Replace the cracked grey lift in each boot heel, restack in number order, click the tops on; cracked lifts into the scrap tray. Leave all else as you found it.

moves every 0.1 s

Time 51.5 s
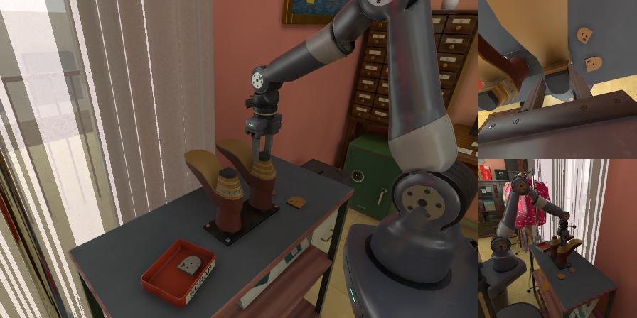C527 R519594437499600500569500572046e566488385

R501497499500500500460
R500498499500500500460
R500500500500500500460
R500500500500500500463
hold
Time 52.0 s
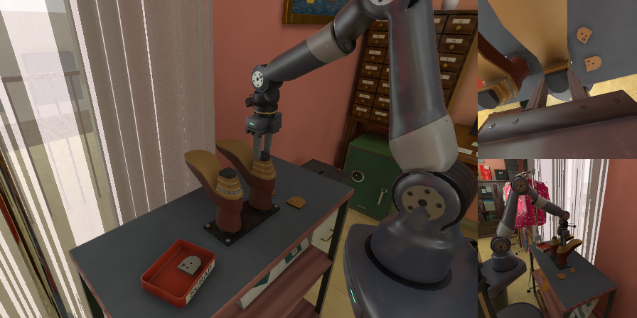C527 R519593437500600500569500572036e567487385

hold
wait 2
R500496500
R500493500
hold
hold
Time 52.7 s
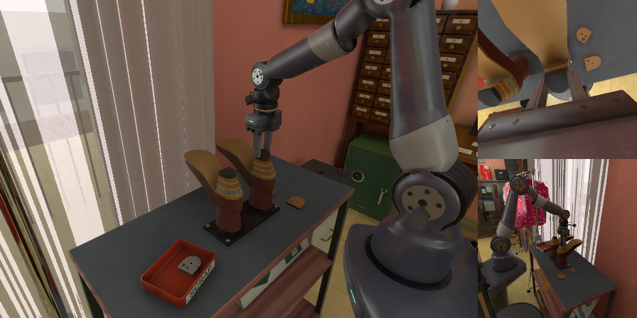C527 R519592437500600500569500572036e567487384

R501504500
R501507500
R500509500
R500509499
R500513499
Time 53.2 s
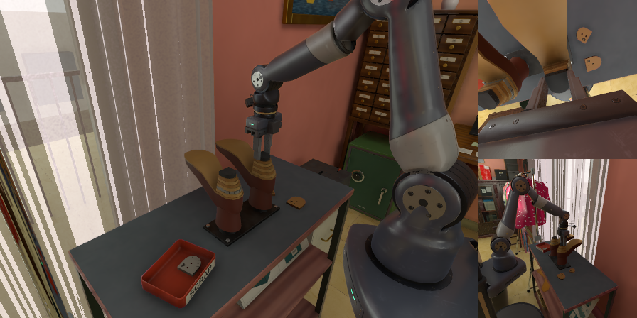C527 R519594437499600501569500572036e566488385

R501515499
R501516499
R501514499
R501509499
R501504499
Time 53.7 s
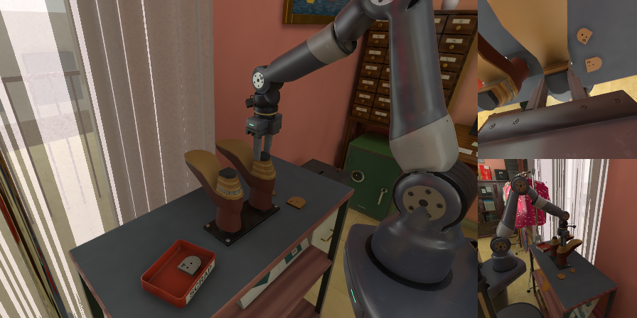C527 R519594437499600501569500572036e566488385

R501501499
R501499499
hold
R500499500
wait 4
R501499500500500500510
R501499500500500500509
R500500500
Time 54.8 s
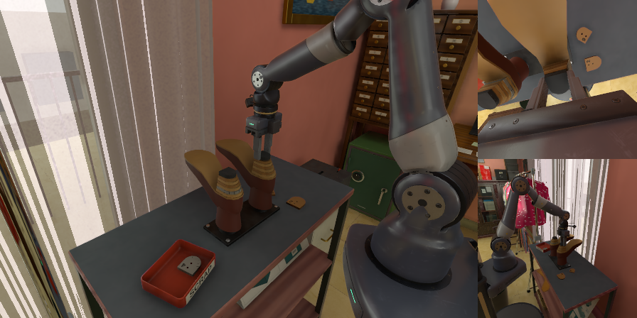C527 R520593437500600500569500572036e567487385

hold
hold
hold
R501497499
R501492499
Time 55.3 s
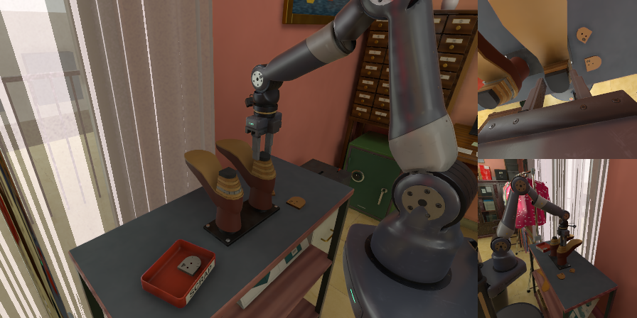C527 R520593437500600500569500572045e567487385

R501491499
R503494498
R503497497
hold
hold
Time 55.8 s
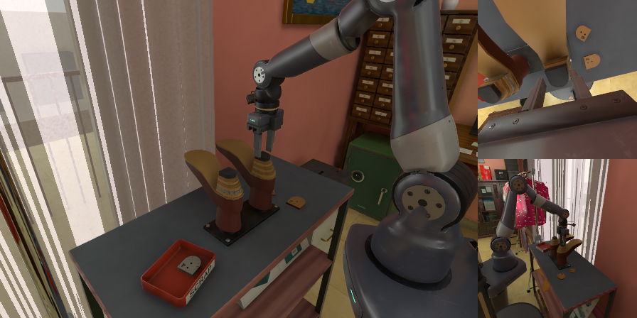C527 R520590436500600500569500572045e568486383

R501500500500500500469
hold
hold
R500500500
hold
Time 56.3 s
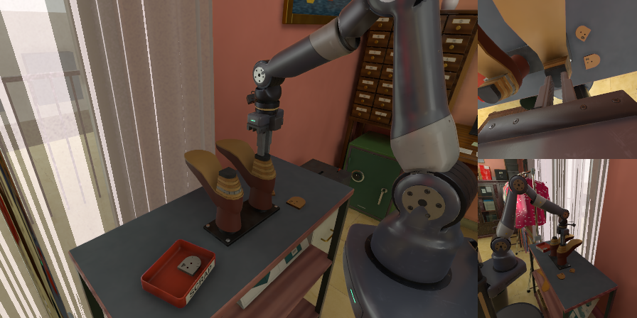C527 R520591436500600500569500572014e568486383

hold
hold
R500504500
R501508500
R501510500
R501514499
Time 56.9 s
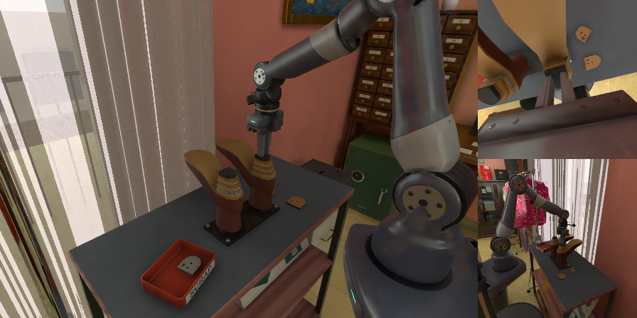C527 R520591436499600501569500572014e568486384

R501517499
R501520499
hold
hold
R501513500
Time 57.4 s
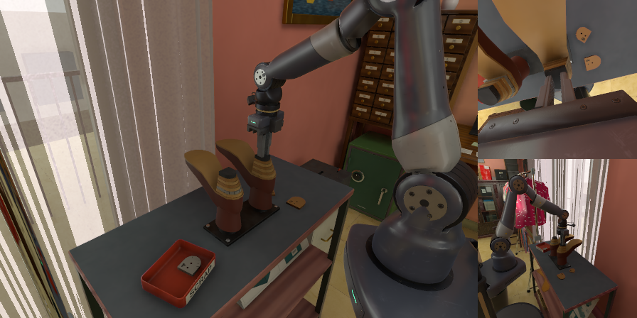C527 R520592436498600502569500572014e568487384

R501507500
R501502500
R501498499500500500532
R501498499500500500500
R501498500
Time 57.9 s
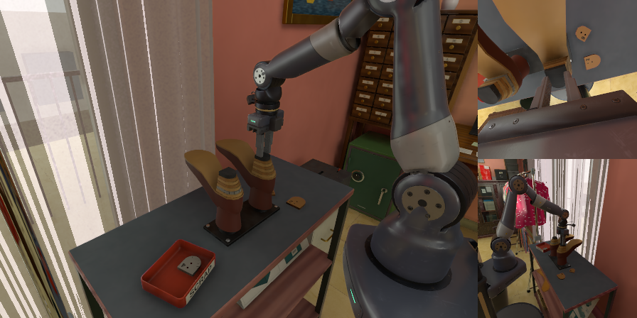C527 R520591436499600501569500572030e568486383

hold
hold
hold
R500501500
R499505500
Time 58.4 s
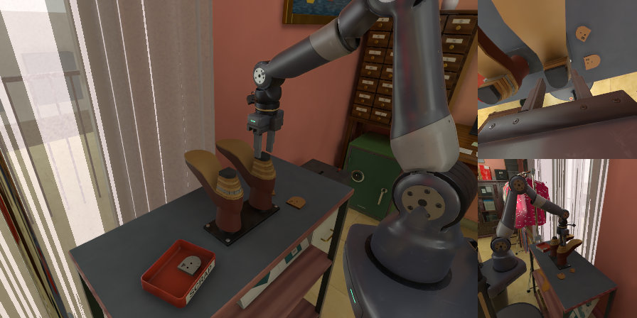C527 R520591436499600501569500572046e568486384

R498508501
R499506501
R500503500
hold
hold
R501500500500500500460
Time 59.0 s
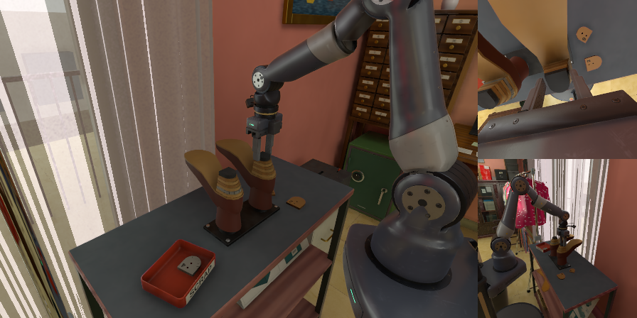C527 R520594436499600501569500572046e567487385

R501500500500500500460
R500499500500500500460
R500499500500500500462
hold
hold
hold
R500498500
R500497500
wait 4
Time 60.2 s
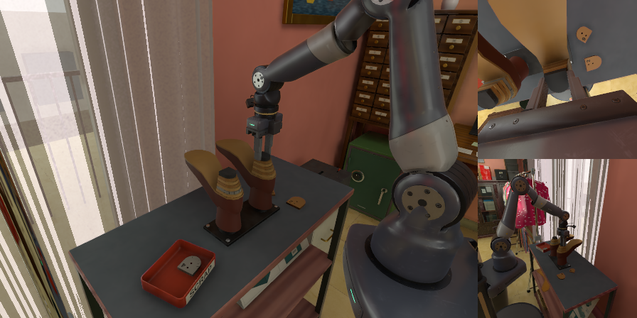C527 R520594437500600501569500572036e567487385

R500497500500500500514
hold
hold
hold
R501496499
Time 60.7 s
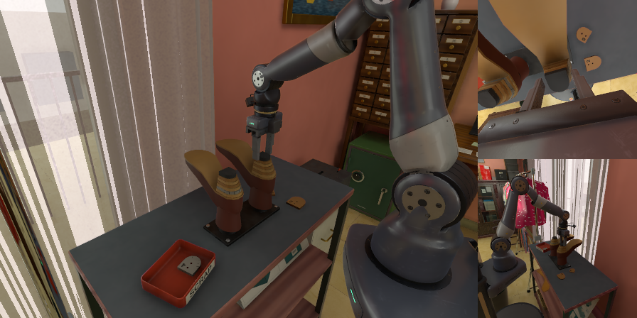C527 R520593437499600501569500572050e567487385

R501490499
R496485495
R487482487
R478484476
R469490466
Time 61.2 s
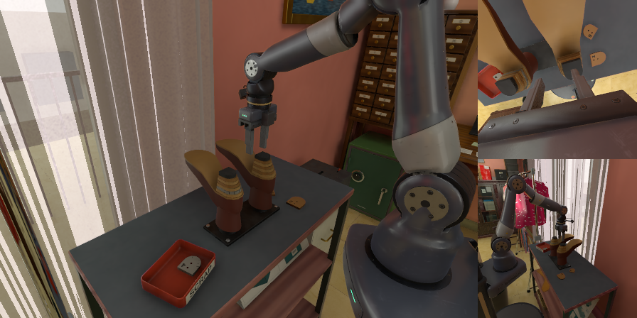C527 R513585429500600501569500572050e568486380

R464496461
R462502460
R467509465
R475516473
R484518482
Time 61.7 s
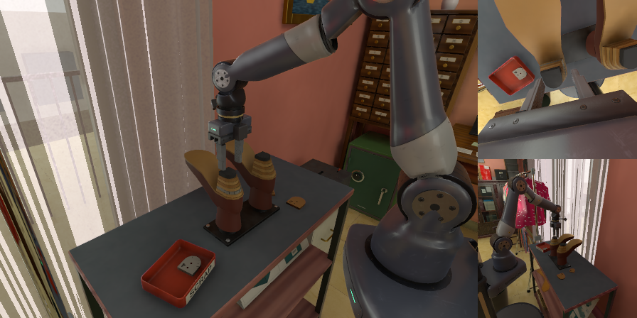C527 R495589411500600501569500572050e559487376

R493516492
R499511499500500501460
R501506501500500500460
R501502500500500500460
R501500500500500500462
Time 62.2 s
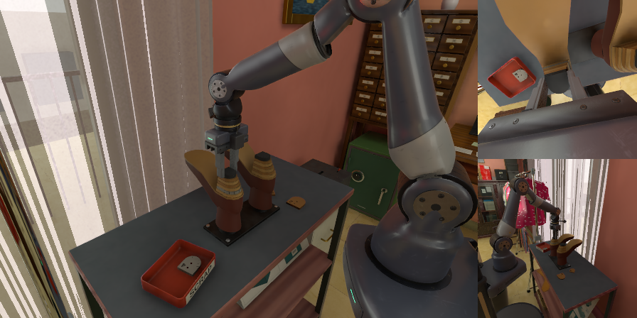C527 R494594410500600501569500572036e556489376

hold
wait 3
R501496500
R501491500
R501487500
R501486499
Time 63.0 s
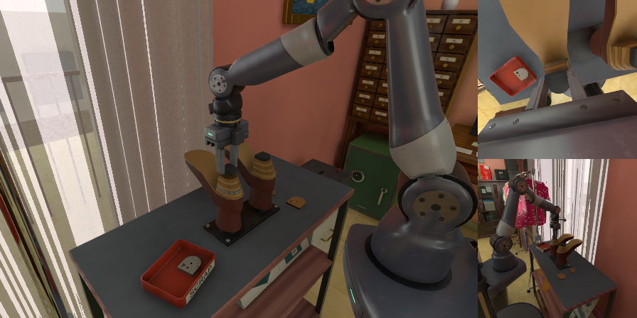C527 R494591410500600501569500572036e557488376

R500489500
R502489499
R510491494
R518495487
R522507477
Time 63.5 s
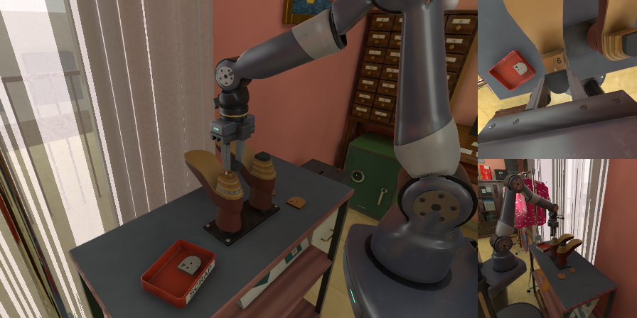C527 R499587406499600501569500572036e562485373

R523521469
R517532468
R509539469
R502543473
R499546477
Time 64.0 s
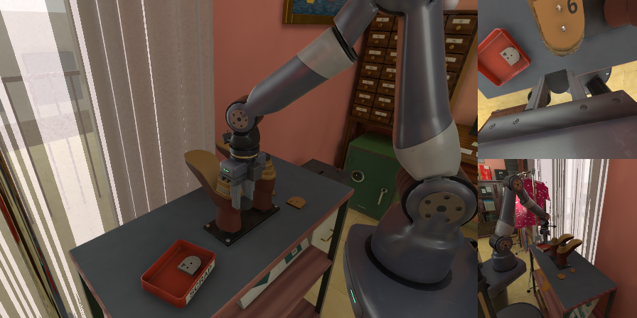C527 R504607390500600501569499572036e560486369

R497548481
R496548484
R496549488
R496548491500500501500
R497542495
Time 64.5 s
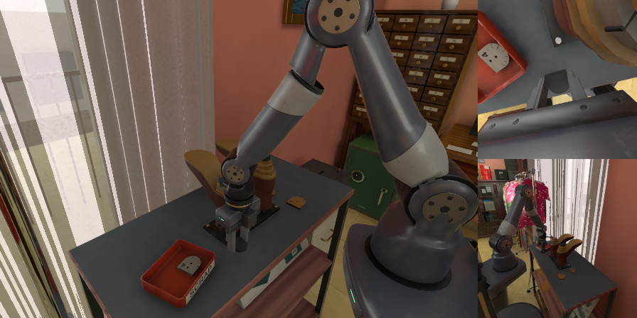C527 R502631383500600501569500572036e539498372

R499533498
R500522499
R501513500
R501506500
hold
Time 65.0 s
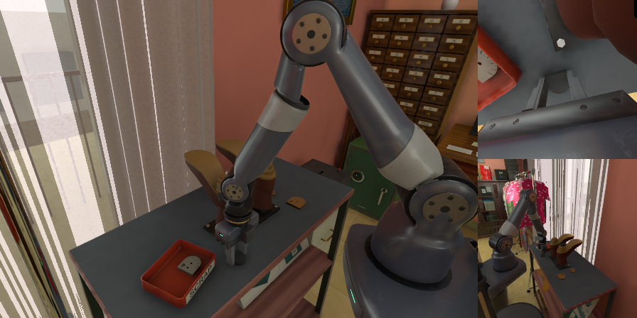C527 R501643382499600501569500572036e531505374

hold
R501501500
hold
hold
R501502500500500500514
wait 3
R500495500
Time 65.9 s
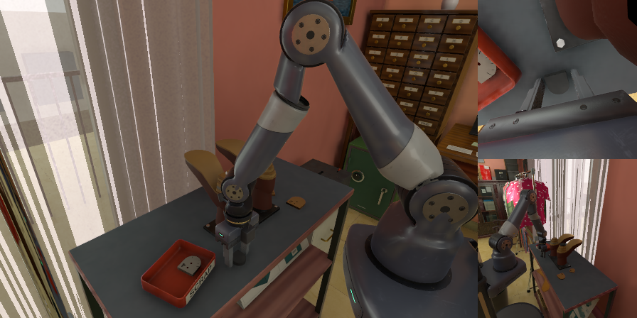C527 R501643382499600500569500572050e530506374

R500487500
R501474501
R503460503
R504451506
R506448510
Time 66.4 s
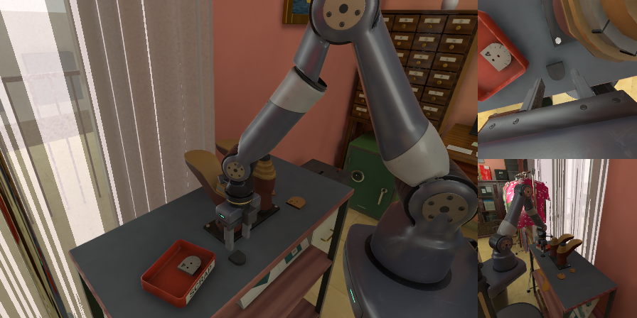C527 R502626383499600501569500572050e543495371

R507450516500500500515
R506453521
R503455526
R500458530
R493462533
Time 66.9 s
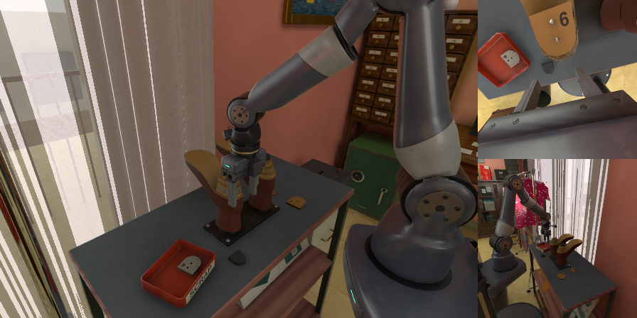C527 R504603394499600501569500572065e562485370

R484467535
R479477530
R478489521
R484502512
R493513505
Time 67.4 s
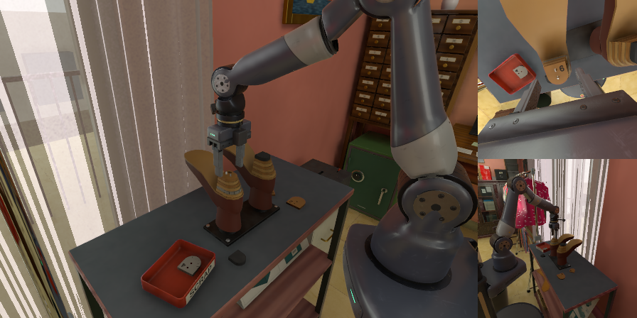C527 R495591409499600501569500572065e558488375

R499519501
R501521500
R501519500
R501512500
R501507500500500500460
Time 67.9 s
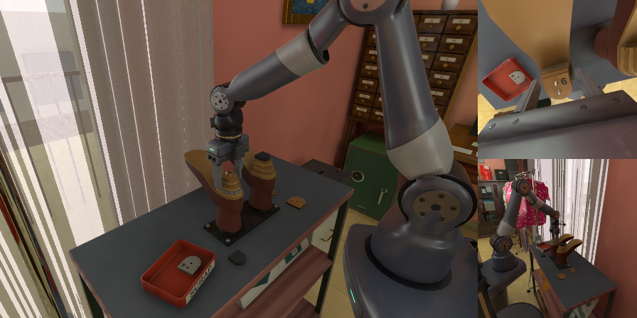C527 R495601410499600501569500572065e553490378

R501504500500500500460
R500501500500500500460
R500500500500500500460
R500500500500500500490
R501500500500500501490
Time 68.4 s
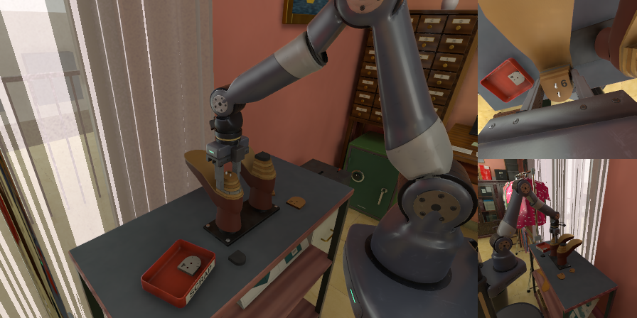C527 R495602410500600501569500572049e553491378

R501500500500500501490
R501500500500500500500
hold
hold
R501492500
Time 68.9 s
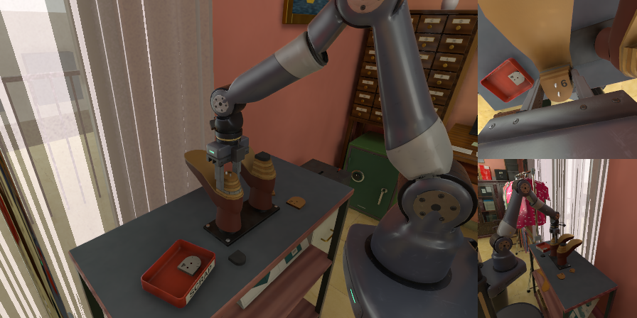C527 R495602410500600501569500572049e553491378

R501484500
R500480500
R500480500
R501479500
R502479500
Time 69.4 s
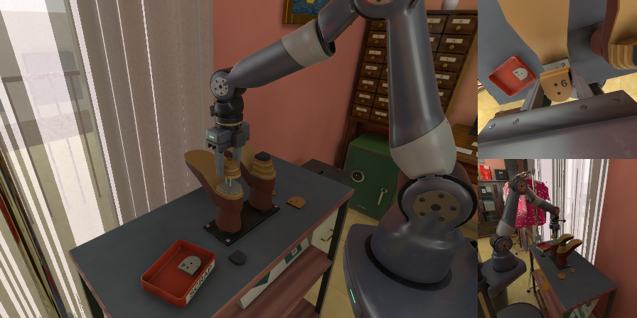C527 R495591409499600501569500572049e557488375

R508483499
R515489497
R521496496
R523503496
R522508497
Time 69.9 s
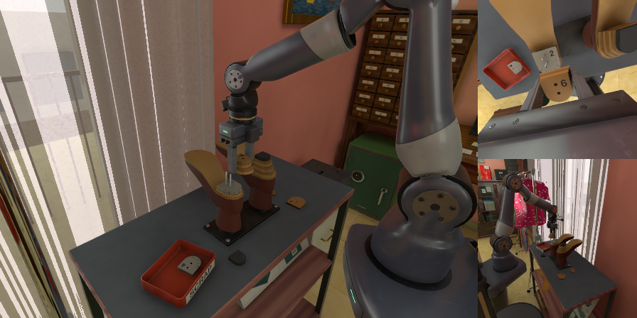C527 R504588408499600501569500572049e565484372

R521512497
R519515496
R517516497
R516518498
R515519498
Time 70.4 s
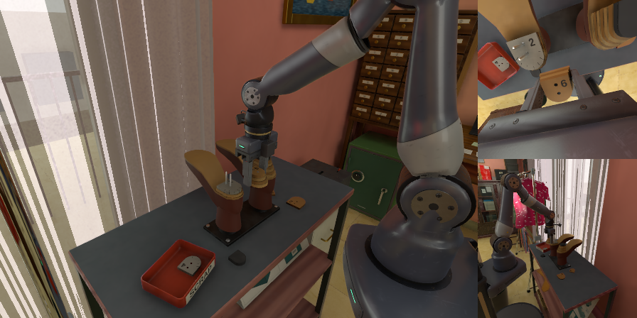C527 R513598406499600501569500572049e568484372

R513520497
R512521498
R511521498
R509521498
R508522499
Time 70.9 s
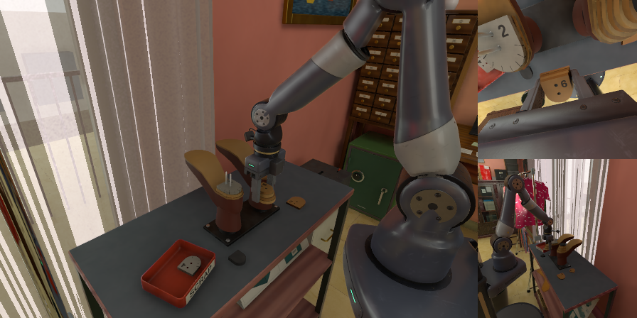C527 R519610405499600501569500572049e564485375

R507523499
R506523499
R505523499
R504523499
R503523500
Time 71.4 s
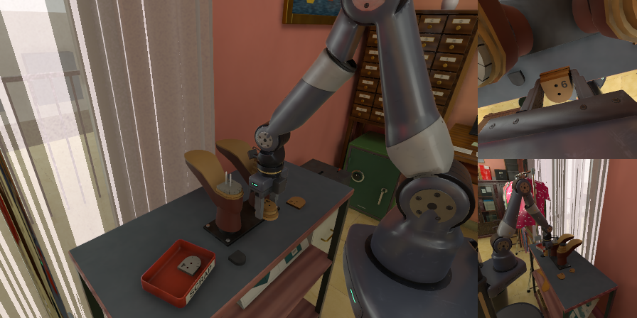C527 R521623404499600501569500572049e556490381

R501523500
R500524500
R500523500
R500523500
R501523500
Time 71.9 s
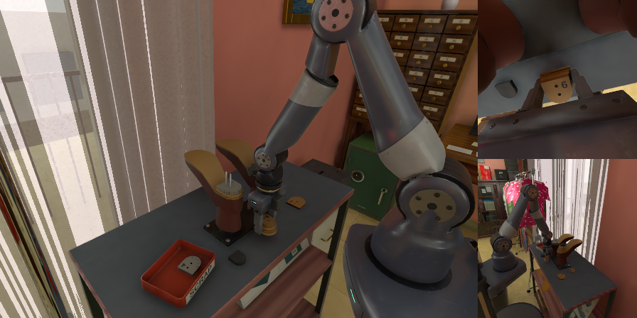C527 R521636404499600501569500572049e547498387

R501521500
R500517500
R500512500
R501506500
hold
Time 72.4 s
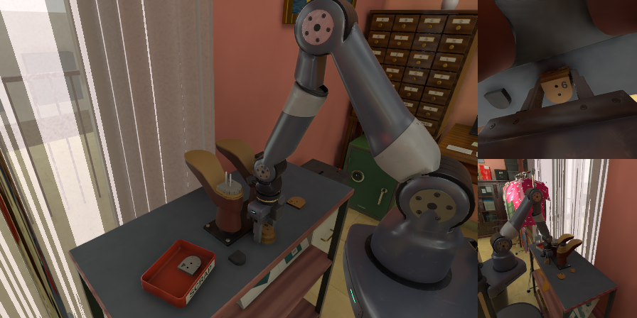C527 R521643404499600501569500572049e541503391

hold
R501501500500500500510
R501501500500500500508
hold
hold
R500498499
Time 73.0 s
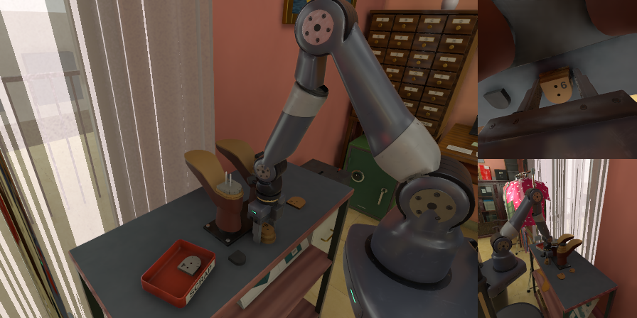C527 R522643405499600501569500572057e541503391

R500493499
R501491500500500500460
R501495500500500500460
R501498500500500500460
R500500500500500500490
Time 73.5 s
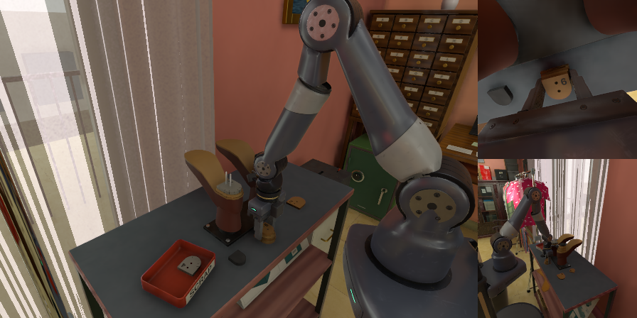C527 R522641404499600501569500572046e543501390

R500499500500500500490
R500498500500500500490
R500497500
R500498501
R499500501
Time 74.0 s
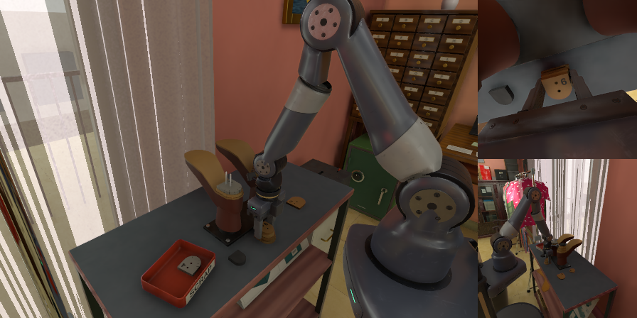C527 R521640405499600501569500572046e543501390

R500503501
R500503500
hold
hold
hold
R501500500500500500514
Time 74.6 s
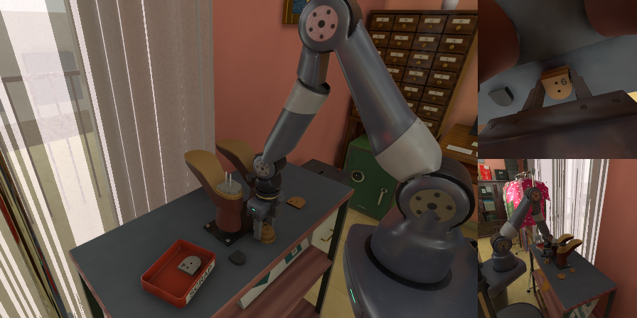C527 R521641405499600501569500572046e542502390

hold
hold
hold
R500492500
R500477500
